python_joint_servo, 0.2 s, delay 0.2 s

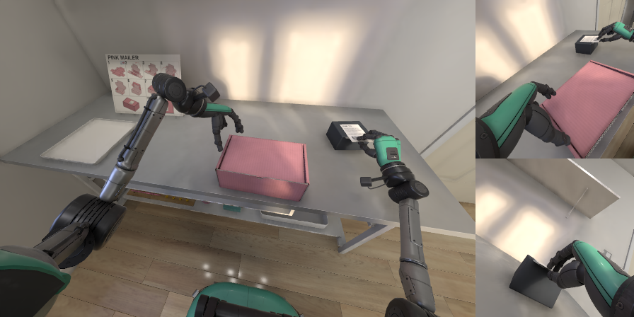R joints 25 12 18 76 108 -29 -98, 682 -357 859, 87 14 -47, 46 6 88, 0, tips 15 39 125, 24 54 126, 6 54 125, -10 40 66, -21 39 59. L joints 44 29 -19 109 54 -89 18, 532 115 942, -12 -28 -95, -92 40 0, 89, tips 15 5 124, 24 -99 126, 6 -99 125, -10 -40 66, -22 -39 60. Torso joints 215. Base. Head 10 38. Camera 153 15 1264, 67 14 -73, 17 -98 -3
right.servo_j([0.428, 0.202, 0.315, 1.323, 1.878, -0.504, -1.708])
right.gripper.move(0.000)
right.move_thumb(0.015, 0.039, 0.125)
right.move_index(0.024, 0.054, 0.126)
right.move_middle(0.006, 0.054, 0.125)
right.move_ring(-0.010, 0.040, 0.066)
right.move_little(-0.021, 0.039, 0.059)
left.servo_j([0.776, 0.498, -0.331, 1.897, 0.937, -1.557, 0.316])
left.gripper.move(0.089)
left.move_thumb(0.015, 0.005, 0.124)
left.move_index(0.024, -0.099, 0.126)
left.move_middle(0.006, -0.099, 0.125)
left.move_ring(-0.010, -0.040, 0.066)
left.move_little(-0.022, -0.039, 0.060)
torso.move(0.215)
base.move(0.000, 0.000, 0.000)
head.move(0.176, 0.662)

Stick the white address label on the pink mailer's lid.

right.servo_j([0.379, 0.220, 0.310, 1.395, 1.863, -0.487, -1.651])
right.move_thumb(0.016, 0.056, 0.118)
right.move_index(0.021, 0.043, 0.122)
right.move_middle(0.005, 0.046, 0.121)
right.move_ring(-0.010, 0.040, 0.060)
right.move_little(-0.020, 0.040, 0.055)
left.servo_j([0.775, 0.500, -0.330, 1.903, 0.937, -1.559, 0.319])
left.move_index(0.024, -0.098, 0.126)
left.move_ring(-0.010, -0.041, 0.066)
left.move_little(-0.021, -0.039, 0.060)
